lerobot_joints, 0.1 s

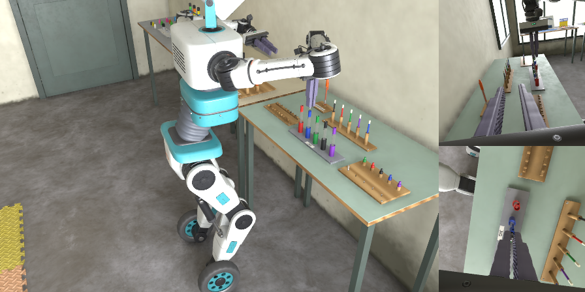R joints 109 44 -104 113 103 -85 148, 409 -178 168, 0 0 -100, 99 15 0, 6. L joints 68 83 -79 97 -14 63 -95, 448 250 242, 20 -95 -24, -98 -21 0, 26. Torso joints 334. Base. Camera -386 -1405 890, 26 80 -54, 94 -34 -4
{"right_j1.pos": 109.4, "right_j2.pos": 44.5, "right_j3.pos": -104.1, "right_j4.pos": 113.4, "right_j5.pos": 102.5, "right_j6.pos": -84.5, "right_j7.pos": 147.8, "right_grip.pos": 5, "left_j1.pos": 68.1, "left_j2.pos": 82.9, "left_j3.pos": -79.0, "left_j4.pos": 96.6, "left_j5.pos": -14.5, "left_j6.pos": 62.8, "left_j7.pos": -94.6, "left_grip.pos": 20, "t1.pos": 334.3, "forward.pos": 0.0, "left.pos": 0.0, "turn_left.pos": 0.0}

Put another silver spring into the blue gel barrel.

{"right_j1.pos": 108.3, "right_j2.pos": 44.6, "right_j3.pos": -104.6, "right_j4.pos": 113.8, "right_j5.pos": 101.2, "right_j6.pos": -83.5, "right_j7.pos": 148.0, "right_grip.pos": 5, "left_j1.pos": 68.1, "left_j2.pos": 82.9, "left_j3.pos": -79.0, "left_j4.pos": 96.6, "left_j5.pos": -14.5, "left_j6.pos": 62.8, "left_j7.pos": -94.6, "left_grip.pos": 20, "t1.pos": 334.3, "forward.pos": -0.1, "left.pos": 0.0, "turn_left.pos": 0.0}
